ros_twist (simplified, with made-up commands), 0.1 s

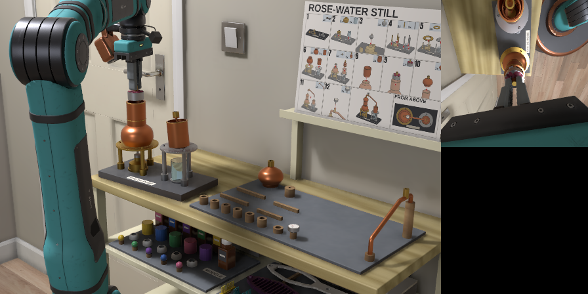R 385 323 258, 0 0 -100, -90 -43 -1, 10. Camera -443 -1133 598, 58 76 -29, 80 -61 0

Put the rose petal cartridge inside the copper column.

twist: {linear: {x: -0.002, y: 0.006, z: -0.016}, angular: {x: 0.00, y: 0.00, z: 0.00}}
gripper: {position: 0.000}
